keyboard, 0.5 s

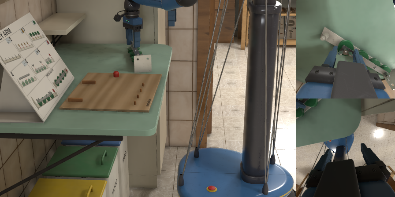R 102 466 2174, 0 100 0, 13 0 99, 94. L -81 549 2101, 0 100 0, 54 0 -84, 52. Base. Camera 597, -1 36 93, 100 2 0

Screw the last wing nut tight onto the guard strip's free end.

L> d1 q64
